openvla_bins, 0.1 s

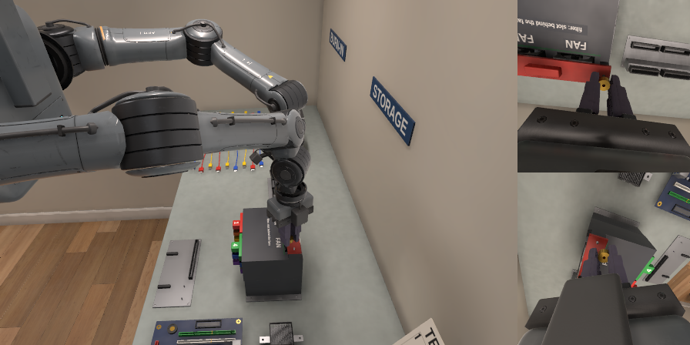R 74 154 791, 4 81 58, -86 32 -39, 17. L 83 59 949, 4 82 57, 4 -57 82, 17. Base. Camera 806, -4 -82 -58

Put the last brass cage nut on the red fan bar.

130 130 130 128 127 127 1 128 128 128 128 128 128 1 128 128 128
